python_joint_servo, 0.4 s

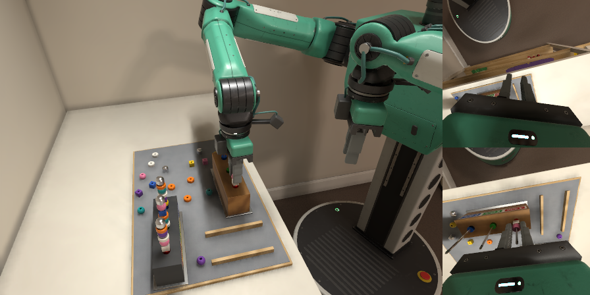R joints 108 27 -111 98 -76 76 -95, 587 -92 113, 1 1 -100, 31 95 1, 19. L joints 108 36 -85 118 109 -96 39, 454 104 240, 1 -1 -100, 71 71 0, 20. Torso joints 518. Camera 906 372 587, -42 -70 -57, -84 54 -3
right.servo_j([1.891, 0.475, -1.929, 1.714, -1.318, 1.323, -1.664])
right.gripper.move(0.019)
left.servo_j([1.886, 0.626, -1.491, 2.060, 1.910, -1.671, 0.675])
left.gripper.move(0.020)
torso.move(0.518)

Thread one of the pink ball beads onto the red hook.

right.gripper.move(0.032)
